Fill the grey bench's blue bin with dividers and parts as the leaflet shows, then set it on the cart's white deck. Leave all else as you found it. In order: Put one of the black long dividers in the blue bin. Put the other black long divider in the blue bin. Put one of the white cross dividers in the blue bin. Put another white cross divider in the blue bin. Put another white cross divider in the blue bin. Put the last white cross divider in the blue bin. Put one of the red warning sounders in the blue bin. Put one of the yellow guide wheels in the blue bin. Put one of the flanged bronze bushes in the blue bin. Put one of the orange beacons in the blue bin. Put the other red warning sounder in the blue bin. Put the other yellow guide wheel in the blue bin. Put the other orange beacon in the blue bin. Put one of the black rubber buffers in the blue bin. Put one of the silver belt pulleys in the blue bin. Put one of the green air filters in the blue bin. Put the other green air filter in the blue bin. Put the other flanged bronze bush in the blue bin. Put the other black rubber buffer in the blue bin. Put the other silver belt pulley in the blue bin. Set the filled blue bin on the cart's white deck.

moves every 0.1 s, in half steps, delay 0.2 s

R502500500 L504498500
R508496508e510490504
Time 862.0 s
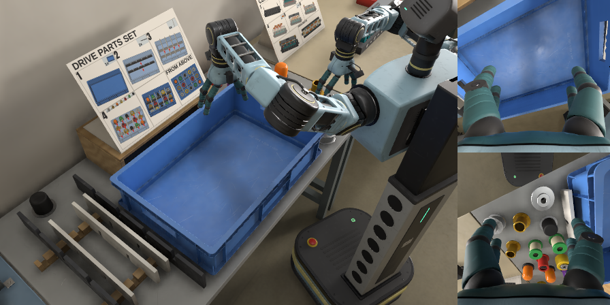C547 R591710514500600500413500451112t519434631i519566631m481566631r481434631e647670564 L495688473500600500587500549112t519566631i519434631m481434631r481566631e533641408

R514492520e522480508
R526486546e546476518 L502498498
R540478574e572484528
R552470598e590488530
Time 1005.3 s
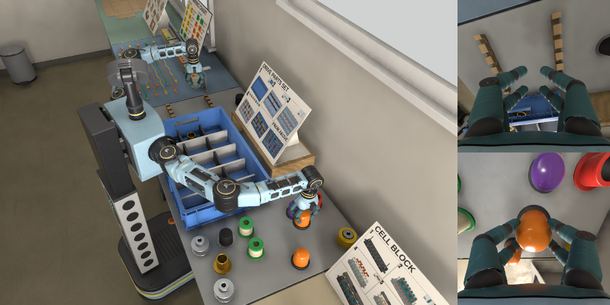C543 R564769459501600500593500538039t519473630i519528631m481527631r481473631e490720439 L447755665500600500599500516019t519517631i519482631m481483631r481518631e373709649

R436420595
R431434602e505482509
R428446609
R424456611
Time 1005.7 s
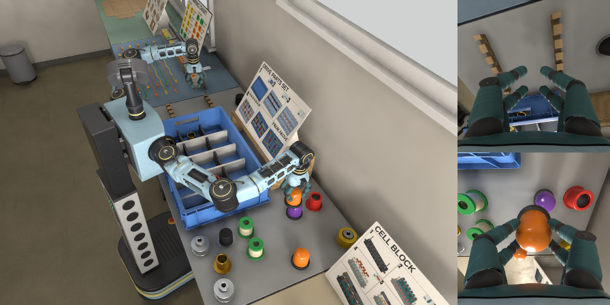C543 R556755473501600500593499538039t519473630i519528631m481527631r481473631e489718438 L447755665500600500599500516019t519517631i519482631m481483631r481518631e373709649

R424464613
R422470614
R423478616
R421482617e526472543
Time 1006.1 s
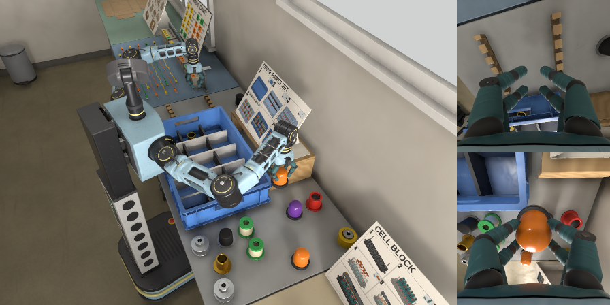C543 R542747495501600499593499538039t519473630i519528631m481527631r481473630e492715441 L447755665500600500599500516019t519517631i519482631m481483631r481518631e373709649

R421486617
R421490617
R421494617
R421496617
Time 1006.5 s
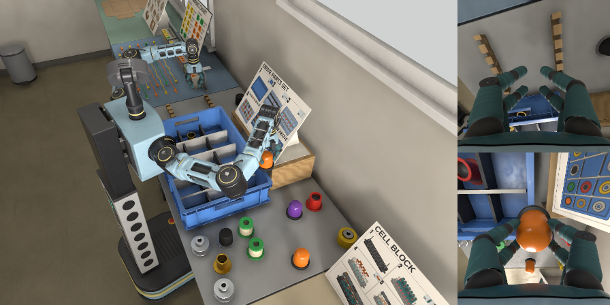C543 R530745513501600499593500538039t519473630i519528631m481527631r481473630e495711447 L447755665500600500599500516019t519517631i519482631m481483631r481518631e373709649

R421498617
R421500617e525472591
R421504617e520470598
R421504617e515472601
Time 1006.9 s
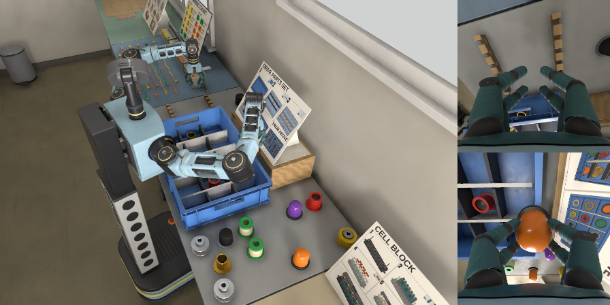C543 R517744534501600499593500538039t519473630i519528631m481527631r481473631e501707459 L447755665500600500599500516019t519517631i519482631m481483631r481518631e373709649

R421506617e509478607
R421508617e502482611
R420512615e495486615
R423514616e487490617
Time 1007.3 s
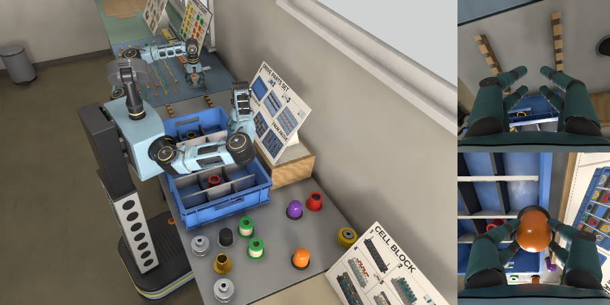C543 R503746557500600499593500538039t519473630i519528631m481527631r481473631e504701482 L447755665500600500599500516019t519517631i519482631m481483631r481518631e373709649

R422518614e479494619
R422522614e470500619
R424528613e462506617
R425532613e454514615
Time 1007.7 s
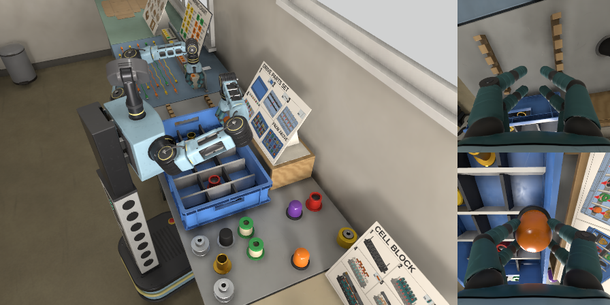C543 R491748575500600499593500538039t519473630i519528631m481527631r481473630e502700497 L447755666500600500599500516019t519517631i519482631m481483631r481518631e373709649

R426542610i501468487m501470488r501530488e446520612
R429550603
R442560585
R454564562
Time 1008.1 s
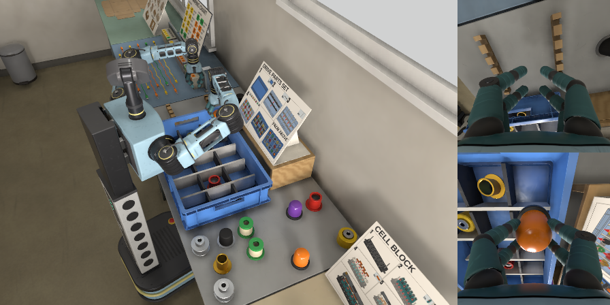C543 R479754595500600498593501538039t519473630i519528631m481527631r481473630e494701518 L447755666500600500599500516019t519517631i519482631m481483631r481518631e373709649

R472556536
R486542517
R494524506
R497510499t499519494i501468487m501470488r501530488
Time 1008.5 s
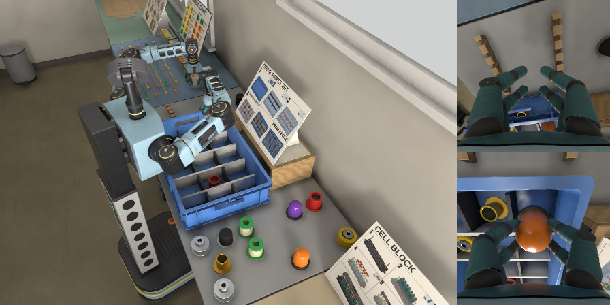C543 R471765606500600499593500538039t519473630i519528631m481527631r481473630e487708531 L447755666500600500599500516019t519517631i519482631m481483631r481518631e373709649

Ri501468487m501470488r501530488
Ri501468487m501470488r501530488
Ri501468487m501470488r501530488
Ri501468487m501470488r501530488
Ri501468487m501470488r501530488
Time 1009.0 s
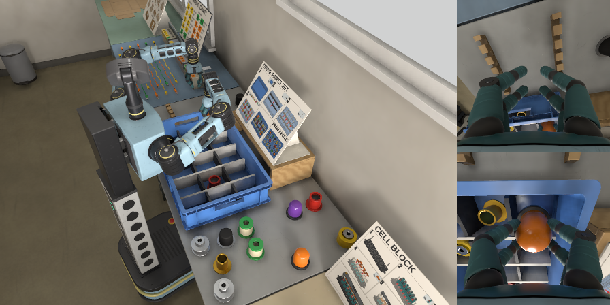C543 R471767607500600500593500538039t519473630i519528631m481527631r481473630e487709531 L447755666500600500599500516019t519517631i519482631m481483631r481518631e373709649

Ri501468487m501470488r501530488
Ri501468487m501470488r501530488
R500498496i501468487m501470488r501530488
R502498495i501468487m501470488r501530488
Ri502468487m502470488r502530488
Ri502468487m502470488r502530488
Ri502468487m502470488r502530488
Ri502468487m502470488r502530488
Ri502468487m502470488r502530488
R500506496i502468487m502470488r502530488
R500522496i502468487m502470488r502530488
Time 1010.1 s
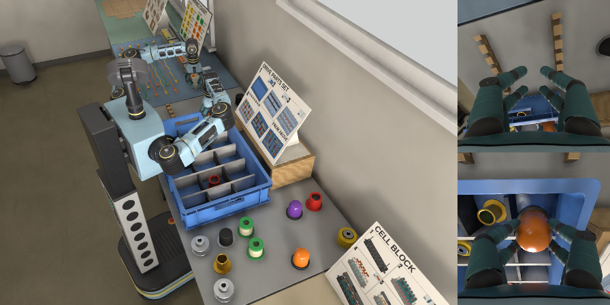C543 R472767606500600500593500538039t519473630i519528631m481527631r481473630e487709531 L447755666500600500599500516019t519517631i519482631m481483631r481518631e373709649

R500544496i502468487m502470488r502530488
R499568498i502468487m502470488r502530488e500528504
R499578498i502468487m502470488r502530488
R500578496i502468487m502470488r502530488
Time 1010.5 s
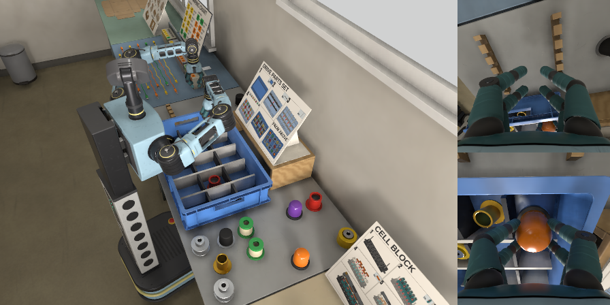C543 R472772606500600500593500538039t519473630i519528631m481527631r481473630e487710531 L447755666500600500599500516019t519517631i519482631m481483631r481518631e373709649

R500564496i502468487m502470488r502530488
R500546496i502468487m502470488r502530488
R498528497i502468487m502470488r502530488
Ri502468487m502470488r502530488
